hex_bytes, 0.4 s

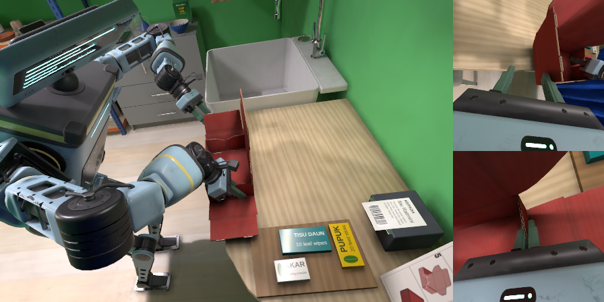R -44 641 466, 55 83 1, 0 2 -100, 2. L -142 562 749, 61 69 -38, -21 -33 -92, 56. Base. Camera 1460, -10 69 71, 99 14 0

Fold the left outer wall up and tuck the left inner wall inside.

800800800800800800FFFA4C87D8BC7A77877BD7D4800800800
